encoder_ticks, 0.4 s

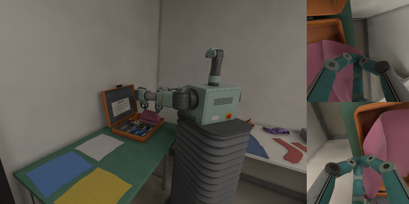R joints 83 -5 -90 50 -136 94 120, 640 62 112, 24 -1 -97, 0 100 0, 0, tips 0 -5 148, 9 7 147, -6 4 148. L joints 84 25 -92 55 -107 60 -12, 747 167 134, 44 -28 -85, 78 -36 52, 0, tips 0 4 147, 8 -3 148, -7 -4 149. Torso joints 435. Base. Camera -601 677 622, 87 -39 -28, -40 -92 4
2993,1986,1025,2622,500,3120,3410,0,0,-5,148,9,7,147,-6,4,148,3003,2332,1004,2672,829,2733,1908,0,0,4,147,8,-3,148,-7,-4,149,435,0,0,2048

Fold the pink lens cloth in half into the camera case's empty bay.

2986,1988,1029,2584,504,3105,3393,3,0,9,140,-7,-4,137,10,-6,137,2987,2292,1025,2607,846,2707,1887,6,0,-9,140,-10,5,137,12,7,137,435,0,0,2048
